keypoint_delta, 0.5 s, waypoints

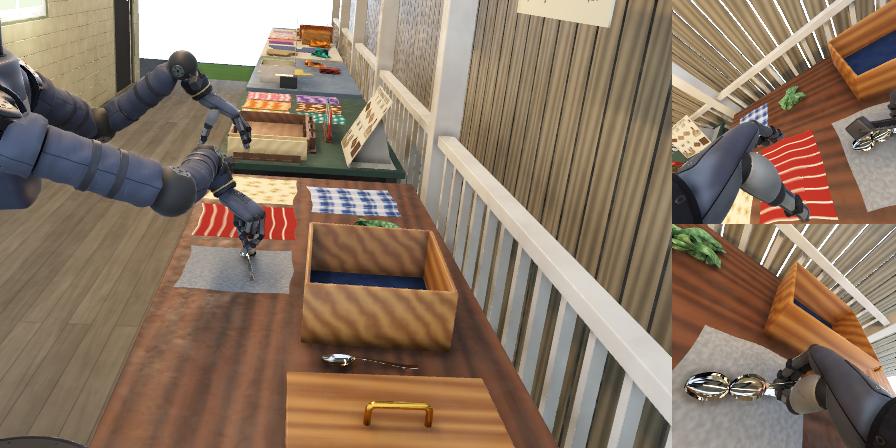R -163 609 1545, 0 100 0, 97 0 -22, 0, tips 16 43 123, 24 53 125, 6 50 125, -10 43 57, -22 42 51. L -257 424 1763, 0 100 0, -95 0 -31, 96, tips 15 12 123, 21 -106 124, 4 -106 125, -13 -107 122, -28 -104 102. Base. Camera 686, 3 33 94, 100 -8 0

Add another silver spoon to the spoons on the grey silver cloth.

R504504538501500502500500500t500501500i500499500m500499500r500499502l501499501 L500500500 B500500500
